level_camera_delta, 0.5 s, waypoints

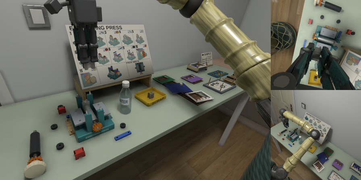R -140 122 417, 0 100 0, -55 0 84, 20. Base. Camera 458, 2 49 87, 100 -5 0

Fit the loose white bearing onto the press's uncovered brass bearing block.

R500619500500500500492 B500500500
